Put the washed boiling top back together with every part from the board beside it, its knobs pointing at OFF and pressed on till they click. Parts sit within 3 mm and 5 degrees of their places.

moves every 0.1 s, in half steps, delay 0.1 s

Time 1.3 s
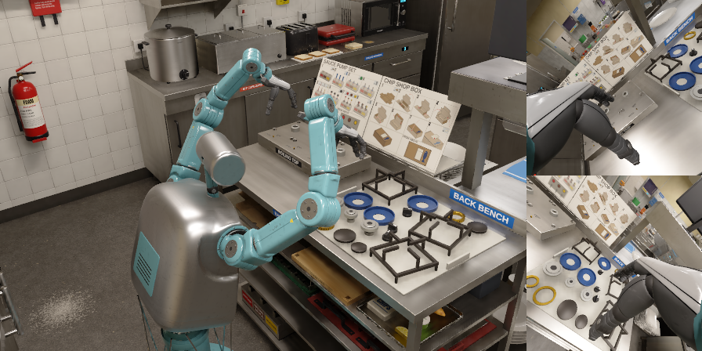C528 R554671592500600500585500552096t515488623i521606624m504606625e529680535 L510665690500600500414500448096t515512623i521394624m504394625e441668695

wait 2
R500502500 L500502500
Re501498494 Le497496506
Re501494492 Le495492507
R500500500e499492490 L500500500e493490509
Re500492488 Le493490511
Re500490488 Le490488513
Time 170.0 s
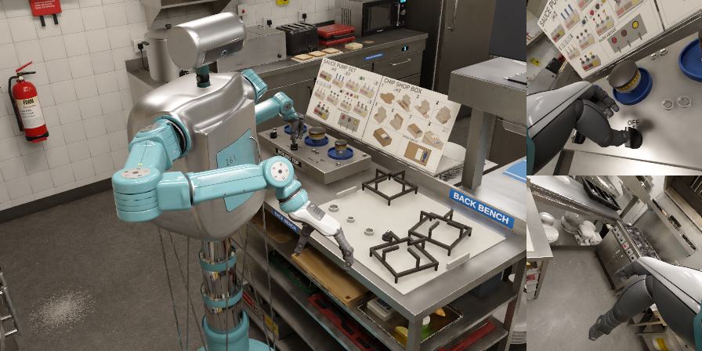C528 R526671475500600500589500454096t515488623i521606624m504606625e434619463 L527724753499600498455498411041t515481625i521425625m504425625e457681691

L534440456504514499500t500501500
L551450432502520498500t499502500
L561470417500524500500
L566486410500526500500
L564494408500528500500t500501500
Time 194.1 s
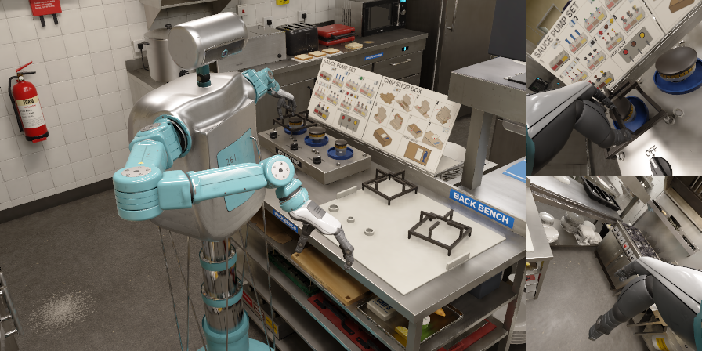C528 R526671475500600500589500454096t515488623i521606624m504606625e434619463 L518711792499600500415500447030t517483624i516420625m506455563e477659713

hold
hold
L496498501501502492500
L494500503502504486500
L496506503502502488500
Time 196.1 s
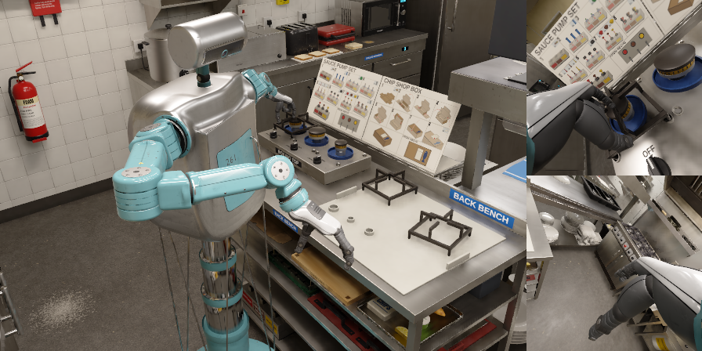C528 R526671475500600500589500454096t515488623i521606624m504606625e434619463 L518715792505600500415505448044t516492624i515411626m506456567e479659714

L500472500t500499500i500504500m500501505
L513460490t500496500i500502500
L536458468t500501500i500500499
L562466445500500502500i500499500
L579480432501500508500i500499500
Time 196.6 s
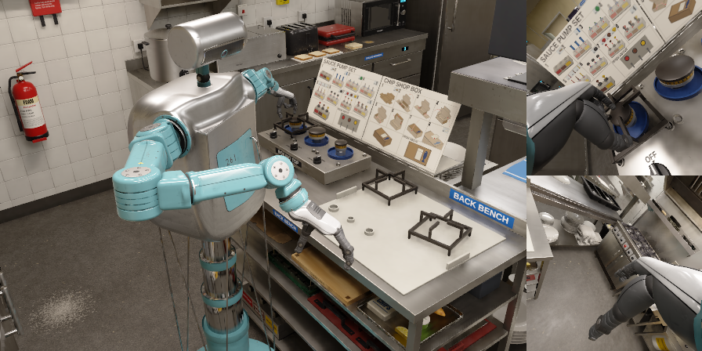C528 R526671475500600500589500454096t515488623i521606624m504606625e434619463 L521708789505600500415504448040t515491624i515415626m506457574e474661712

L586490424501500508500
L587496421499500504500
L583500418
L582500416
L578502415
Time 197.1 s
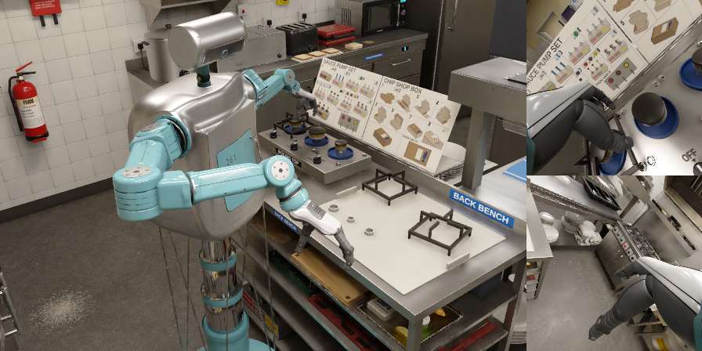C528 R526671475500600500589500454096t515488623i521606624m504606625e434619463 L544705767500600501415500448042t515493624i515414625m506457574e474671706

L576506413
L574508411
L570508410
L568508408
L567508406
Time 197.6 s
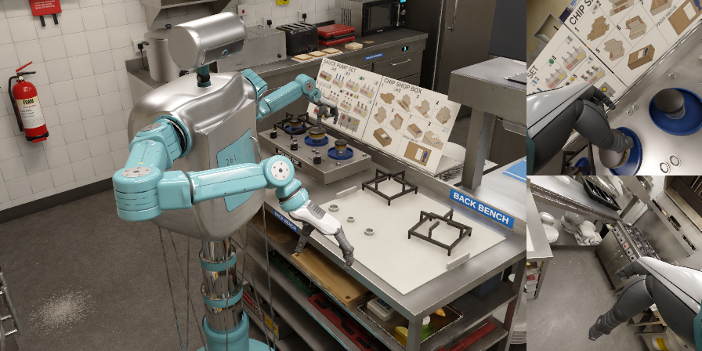C528 R526671475500600500589500454096t515488623i521606624m504606625e434619463 L564707744500600501415501448042t515493624i515414625m506457574e480677702

L563510403
L561512403
L557514403
L555514400
L554516398
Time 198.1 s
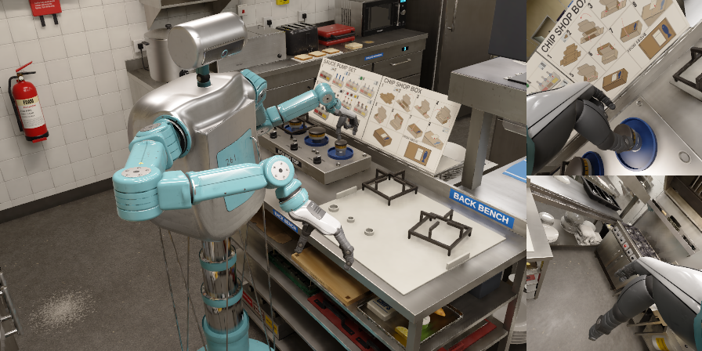C528 R526671475500600500589500454096t515488623i521606624m504606625e434619463 L579710721500600501415501448042t515493624i515414625m506457574e488681699

L552516398
L548518397498498500500
L544518395
L540520394
L538522394
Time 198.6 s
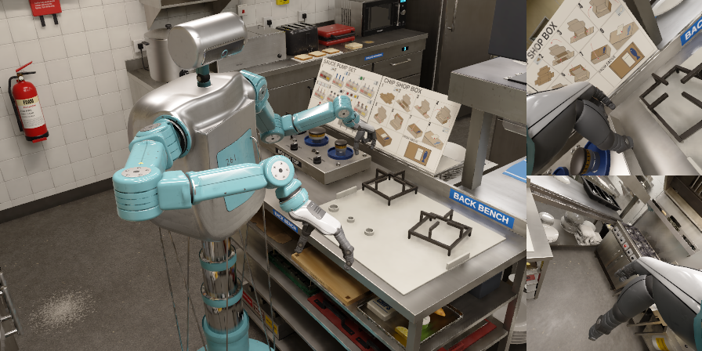C528 R526671475500600500589500454096t515488623i521606624m504606625e434619463 L592714694500600500415500447042t515493624i515414625m506457574e501685691

L535526400
L530528407
L522530426
L515530449
L508522473
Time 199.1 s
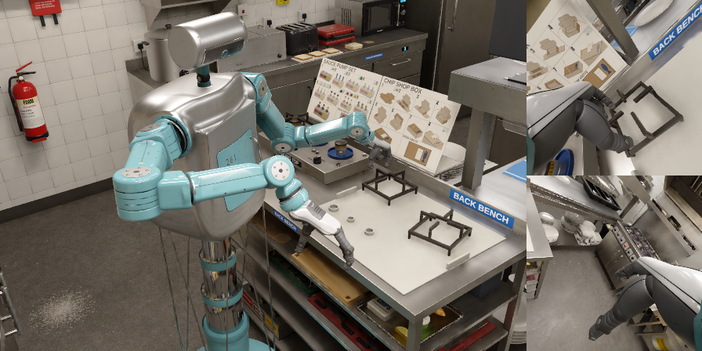C528 R526671475500600500589500454096t515488623i521606624m504606625e434619463 L601722667500600500415500447043t515493624i515414625m506457574e512691676

L504510488
hold
L500500500
hold
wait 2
L498512502
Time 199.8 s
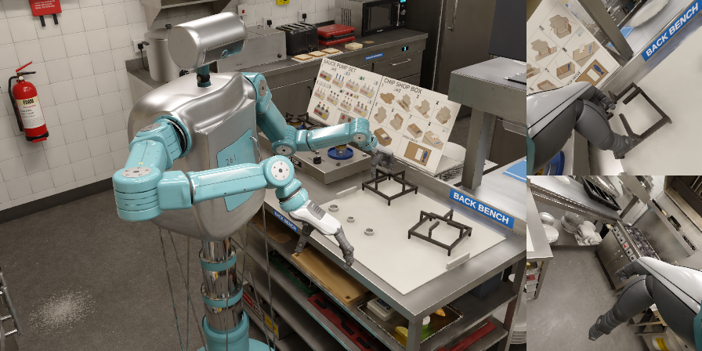C528 R526671475500600500589500454096t515488623i521606624m504606625e434619463 L601724665500600500415500447043t515493624i515414625m506457574e512691675

L498524502
L498530500
L500528500t500497500i500502500
L500522500t500492500i500508500e498500504
L500516500t500488500i500512500
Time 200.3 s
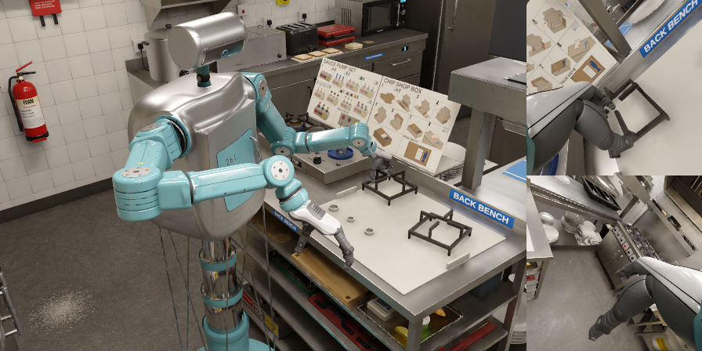C528 R526671475500600500589500454096t515488623i521606624m504606625e434619463 L601730665500600500415500447041t515491624i515415626m506457574e511692675

Lt500489500i500512500
Lt500495499i500507499
Lt502477496i503524495m500500497
Lt503460488i505540486
Lt504455484i506545482m500500497
Lt505452482i508546481m500500497
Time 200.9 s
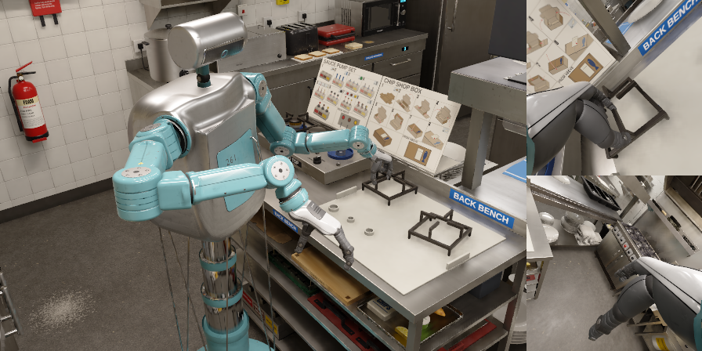C528 R526671475500600500589500454096t515488623i521606624m504606625e434619463 L601731665500600500415500447031t515485624i514422625m506456572e511692675

Li508546481m500500497
Lm500500497
Lt505454482i508547481m500500497
L500502500
Lm500500497
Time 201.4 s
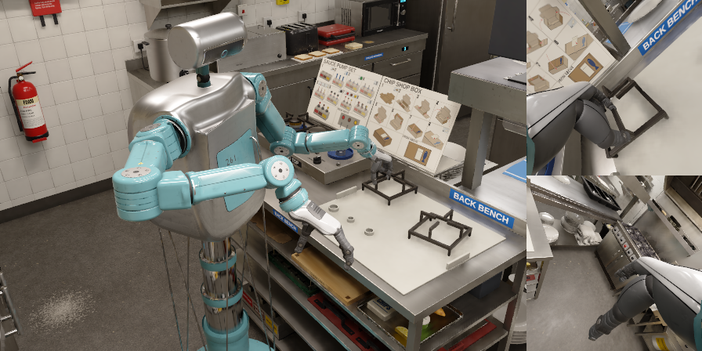C528 R526671475500600500589500454096t515488623i521606624m504606625e434619463 L601731665500600500415500447030t515483624i514421625m506456567e511692675

L500492500
L500476500
L497452508t504455483m500499498
L489428519
L475418539
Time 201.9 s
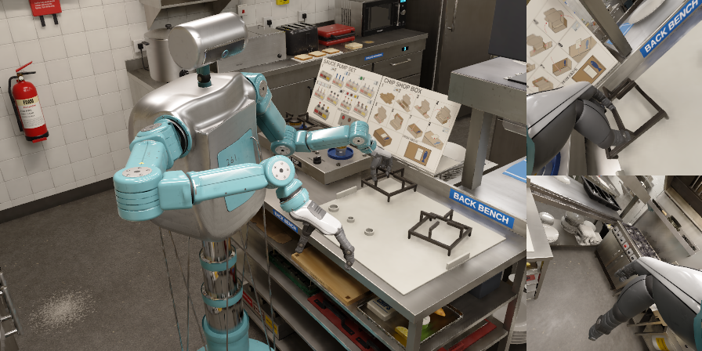C528 R526671475500600500589500454096t515488623i521606624m504606625e434619463 L600725666499600500415499447030t515483624i514420625m506456564e511691676

L462416558
L452426572
L447438580
L443448583
L443452585
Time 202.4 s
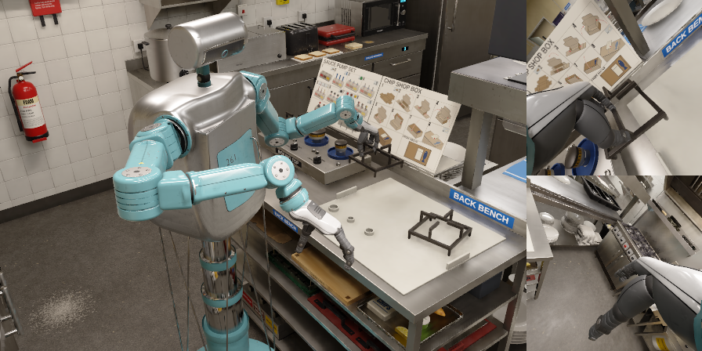C528 R526671475500600500589500454096t515488623i521606624m504606625e434619463 L589707683500600499415499447030t515483624i514420625m506455563e504687687

L443458585
L442462587
L440466589e442486525
L440470591e443486521
L440472591e448488515
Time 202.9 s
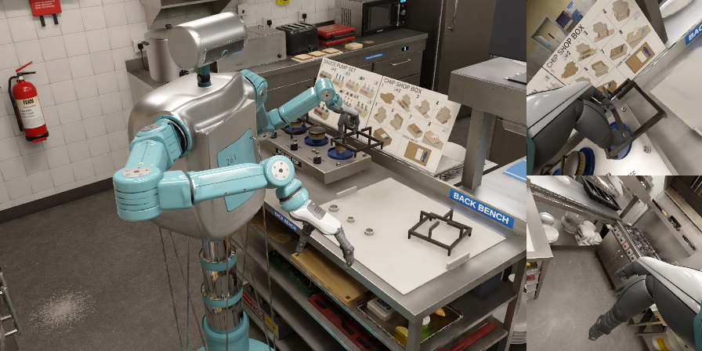C528 R526671475500600500589500454096t515488623i521606624m504606625e434619463 L572698709500600499415499447030t515483624i514420625m506455563e487683696

L440476591e452490512
L440482591e454490510
L440486591e457488508
L438492591
L438498591
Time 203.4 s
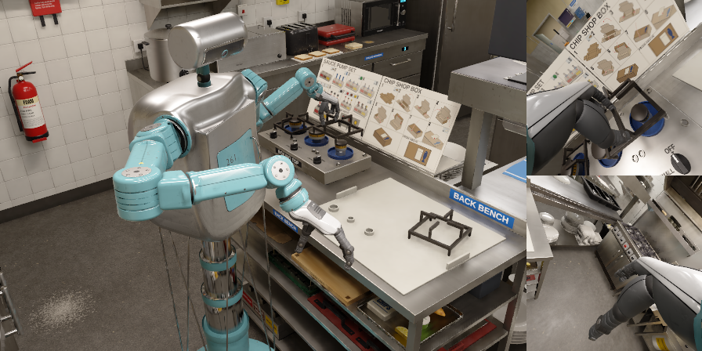C528 R526671475500600500589500454096t515488623i521606624m504606625e434619463 L558695730500600499415499447030t515483624i514420625m506455563e478680699

L438510589
L440522587
L448536576
L460550561t503455483i508549480
L473556541
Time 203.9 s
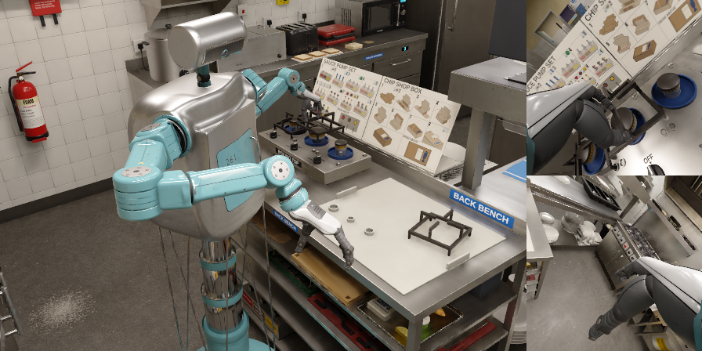C528 R526671475500600500589500454096t515488623i521606624m504606625e434619463 L543701753500600499415499447030t515483624i514420625m506455563e470678700

L485548520
L495530505
L498512500
hold
hold
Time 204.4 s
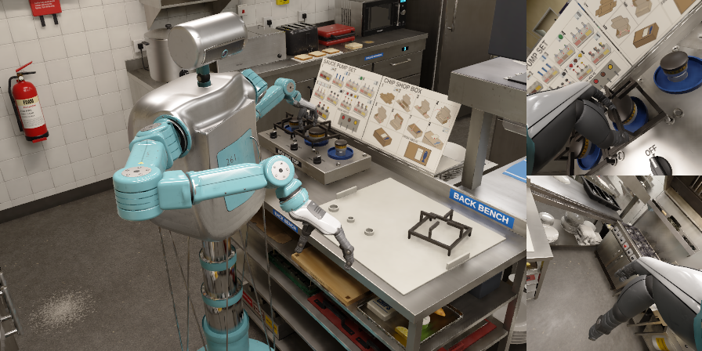C528 R526671475500600500589500454096t515488623i521606624m504606625e434619463 L540711757499600499415499447030t513483624i515420625m506455563e469680698

hold
L500494498
L500494498502500496500
L500492498
hold
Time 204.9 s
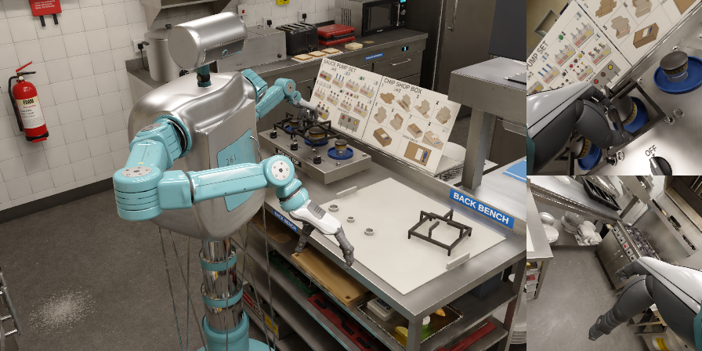C528 R526671475500600500589500454096t515488623i521606624m504606625e434619463 L540711757500600500415500447030t513483624i515420625m506455563e469680697

hold
hold
L499498496503496494500
L499500496505490493500t507455483
L499508496
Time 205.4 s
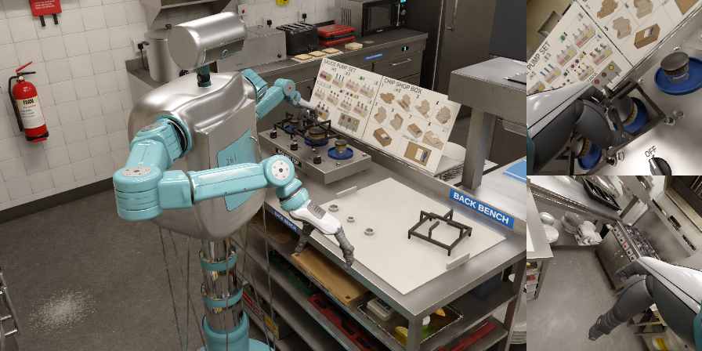C528 R526671475500600500589500454096t515488623i521606624m504606625e434619463 L540711757502600501416502445030t513483624i515420625m506455563e468681697

L498512498
L498514500
L500510500
L500508500
L500508498500500500500t504465489i504539488
